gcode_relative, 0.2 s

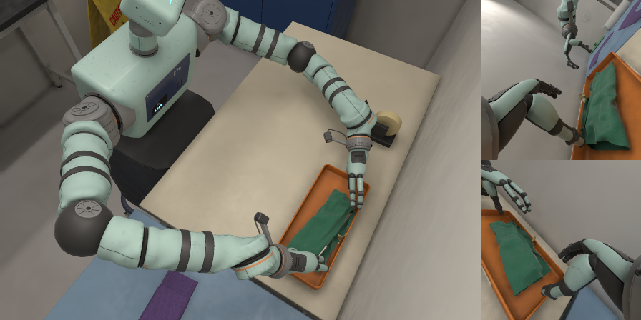R 655 -200 97, -2 31 -95, 95 31 8, 59, tips 13 3 104, 18 75 105, 3 75 105. L 691 21 80, 35 -48 -80, -27 77 -58, 81, tips 13 10 103, 18 -87 105, 3 -90 105. Base. Camera 654 -457 883, -28 44 -85, 85 52 -1

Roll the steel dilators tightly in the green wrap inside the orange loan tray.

T1 G91 G1 X1.0 Y4.4 Z-0.7 A-1.7 B1.5 C-0.9 S59.4
T2 G91 G1 X12.2 Y-17.8 Z1.5 A1.9 B0.2 C4.4 S80.6
